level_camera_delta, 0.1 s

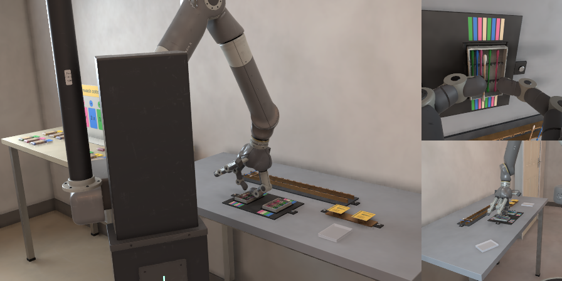R 98 547 1461, -21 96 21, -67 -29 68, 13, tips 0 -19 158, 30 123 159, 0 17 160, -30 123 158. Base. Camera 580, -1 24 97, 100 5 0

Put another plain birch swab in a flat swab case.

R499501501498500498499t500500500i500503497m500500499r500501499 B500500500
